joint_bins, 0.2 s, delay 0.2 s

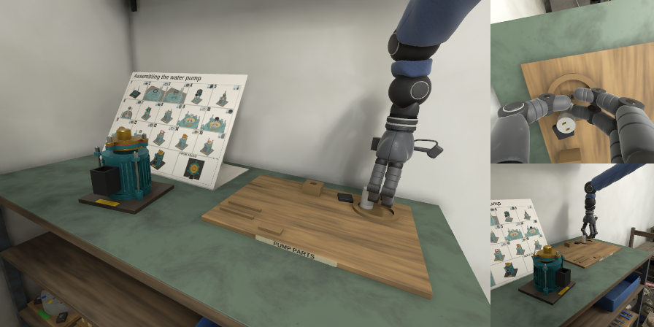R joints 82 59 -115 67 -58 8 -51, 756 -718 45, 0 0 -100, -88 47 0, 2, tips 0 -14 158, 15 12 160, -15 9 160. Torso joints 900. Base. Camera 141 -498 303, 93 20 -30, 22 -97 4

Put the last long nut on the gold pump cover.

136 128 128 152 121 118 141 0 128 128 128 128 128 128 128 128 128 128 128 128 128
